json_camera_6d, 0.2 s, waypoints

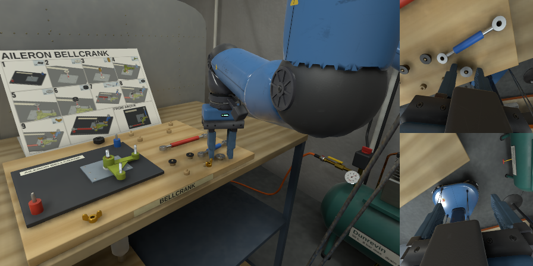R 383 -91 724, -2 93 37, 94 -11 33, 94. L 53 50 609, -2 93 37, 99 -2 11, 37. Camera 308, 2 -93 -37
{"right": {"position": [0.383, -0.091, 0.724], "rotation": [-0.351, -0.353, 0.867, 0.936, -0.114, 0.332], "gripper": 0.094}, "left": {"position": [0.053, 0.050, 0.609], "rotation": [-0.107, -0.370, 0.923, 0.994, -0.024, 0.106], "gripper": 0.037}}

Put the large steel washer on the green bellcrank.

{"right": {"position": [0.383, -0.091, 0.724], "rotation": [-0.350, -0.353, 0.868, 0.936, -0.114, 0.332], "gripper": 0.094}, "left": {"position": [0.053, 0.050, 0.609], "rotation": [-0.108, -0.371, 0.922, 0.994, -0.023, 0.106], "gripper": 0.000}}
